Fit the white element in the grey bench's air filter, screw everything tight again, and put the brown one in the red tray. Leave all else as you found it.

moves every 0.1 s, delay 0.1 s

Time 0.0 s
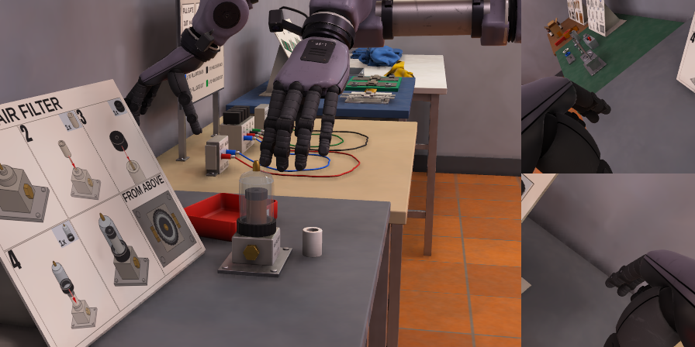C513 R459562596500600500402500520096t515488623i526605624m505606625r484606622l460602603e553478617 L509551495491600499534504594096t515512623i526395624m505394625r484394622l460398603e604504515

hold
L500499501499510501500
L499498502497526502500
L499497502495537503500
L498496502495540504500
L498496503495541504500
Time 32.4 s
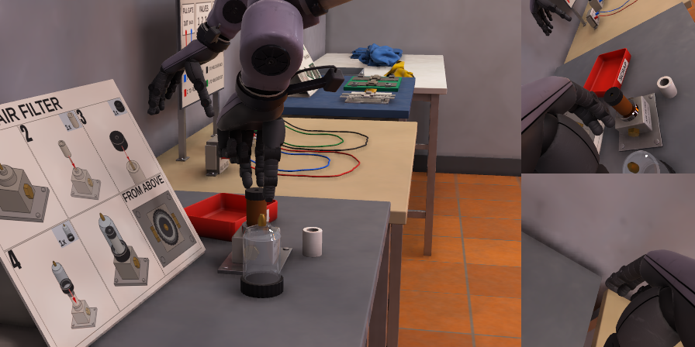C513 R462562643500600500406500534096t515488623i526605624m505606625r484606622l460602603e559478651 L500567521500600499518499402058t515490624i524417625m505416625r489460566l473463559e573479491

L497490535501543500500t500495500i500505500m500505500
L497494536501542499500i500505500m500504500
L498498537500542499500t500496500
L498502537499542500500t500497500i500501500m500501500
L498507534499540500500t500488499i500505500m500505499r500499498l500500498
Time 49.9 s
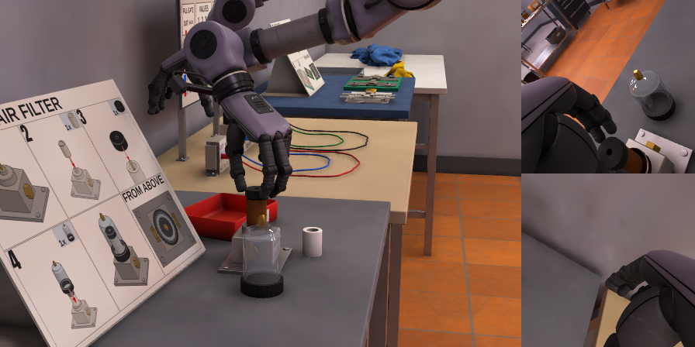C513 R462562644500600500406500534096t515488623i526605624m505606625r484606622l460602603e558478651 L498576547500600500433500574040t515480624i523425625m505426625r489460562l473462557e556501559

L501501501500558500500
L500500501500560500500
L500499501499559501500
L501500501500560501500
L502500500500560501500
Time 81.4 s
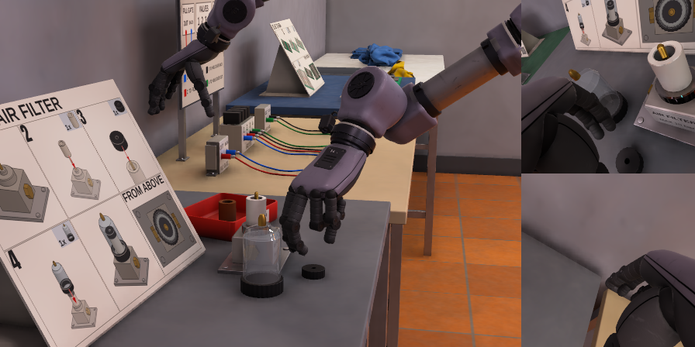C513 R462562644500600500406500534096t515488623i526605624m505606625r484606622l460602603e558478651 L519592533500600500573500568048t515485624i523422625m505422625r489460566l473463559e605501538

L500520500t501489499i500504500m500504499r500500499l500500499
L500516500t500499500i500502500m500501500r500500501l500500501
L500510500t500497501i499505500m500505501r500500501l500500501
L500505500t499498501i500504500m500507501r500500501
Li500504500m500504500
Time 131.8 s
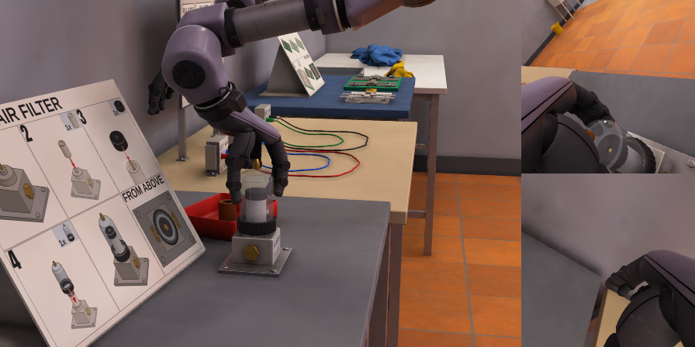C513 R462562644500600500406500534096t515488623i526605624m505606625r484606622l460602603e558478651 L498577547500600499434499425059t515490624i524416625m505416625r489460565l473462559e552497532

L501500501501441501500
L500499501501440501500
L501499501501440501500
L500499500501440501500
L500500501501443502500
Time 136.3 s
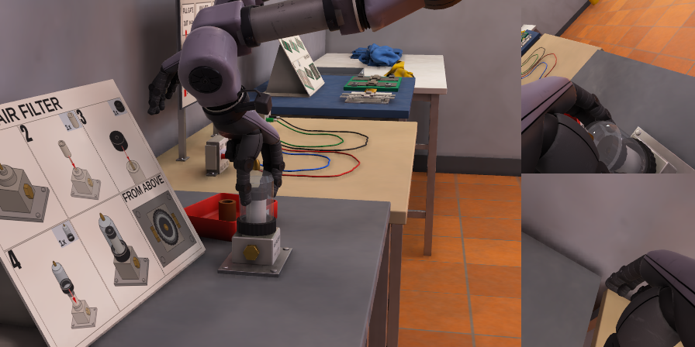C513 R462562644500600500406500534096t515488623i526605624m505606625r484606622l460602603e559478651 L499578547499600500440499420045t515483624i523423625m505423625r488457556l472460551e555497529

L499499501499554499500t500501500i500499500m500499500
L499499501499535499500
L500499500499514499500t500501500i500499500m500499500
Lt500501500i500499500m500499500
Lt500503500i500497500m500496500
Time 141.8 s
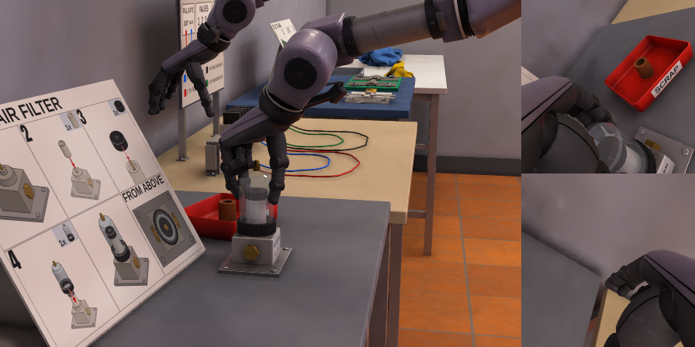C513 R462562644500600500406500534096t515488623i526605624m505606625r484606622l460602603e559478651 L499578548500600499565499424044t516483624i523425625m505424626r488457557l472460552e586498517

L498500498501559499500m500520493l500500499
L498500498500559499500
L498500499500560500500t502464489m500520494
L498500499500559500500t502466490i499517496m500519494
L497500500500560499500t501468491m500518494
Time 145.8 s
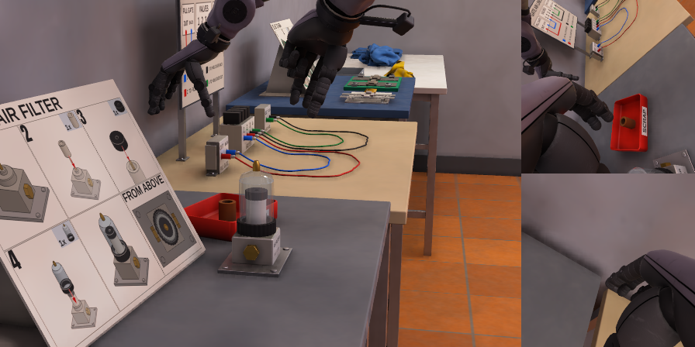C513 R462562644500600500406500534096t515488623i526605624m505606625r484606622l460602603e558478651 L517545548467594498512502401078t516500625i525407625m505407625r489460566l473462559e598471485

done
